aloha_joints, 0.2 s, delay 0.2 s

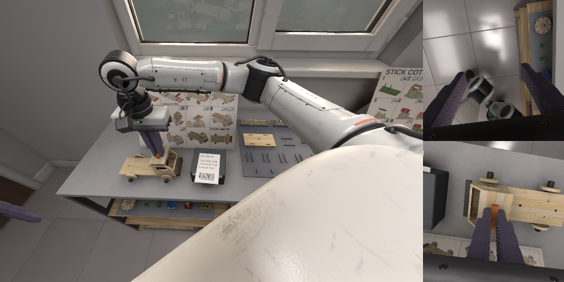R joints 85 19 -79 90 -94 99 -75, 467 -49 123, 0 1 -100, 57 82 0, 9. L joints 103 65 -96 120 -82 93 -70, 380 280 147, -1 1 -100, 82 -57 -1, 86. Torso joints 267. Base. Head -33 49. Camera 135 -43 498, 55 -36 -75, -55 -84 0
[1.801, 1.131, -1.667, 2.099, -1.425, 1.631, -1.216, 0.68, 1.490, 0.331, -1.387, 1.571, -1.643, 1.724, -1.306, 0.07, 0.267, 0.000, 0.000, 0.000, -0.578, 0.850]

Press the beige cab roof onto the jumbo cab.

[1.801, 1.130, -1.667, 2.099, -1.425, 1.631, -1.216, 0.68, 1.477, 0.332, -1.396, 1.571, -1.655, 1.711, -1.309, 0.00, 0.267, 0.000, 0.000, 0.000, -0.578, 0.850]
